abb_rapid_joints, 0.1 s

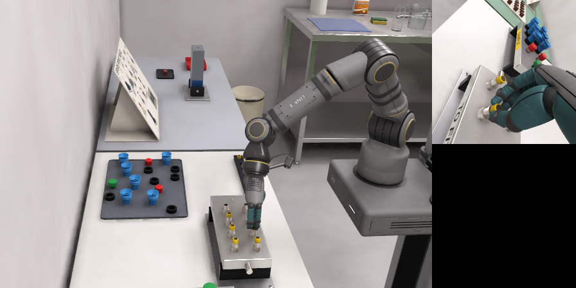R joints -43 32 -32 104 -109 -49 76, 471 220 113, 0 0 -100, 31 95 0, 3, tips 12 31 104, 20 48 105, 5 46 106. Torso joints 547. Base. Camera 720 1181 812, -14 -88 -45, -99 13 5
MoveAbsJ [-42.6,32.1,-31.6,103.8,-109.1,-48.6,75.5], vmax, fine, tool0;
g_MoveTo 3.3;
Set_thumb [12.2,31.2,104.1];
Set_index [20.4,47.8,105.1];
Set_middle [5.3,46.4,105.6];
Set_torso [547.4];
Set_base [0.0,0.0,0.0];

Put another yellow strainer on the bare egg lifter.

MoveAbsJ [-42.1,33.3,-30.9,104.1,-107.9,-48.0,74.1], vmax, fine, tool0;
g_MoveTo 0.0;
Set_thumb [13.0,44.0,99.5];
Set_index [19.0,41.0,102.7];
Set_middle [5.0,40.5,103.2];
Set_base [0.0,0.1,0.0];
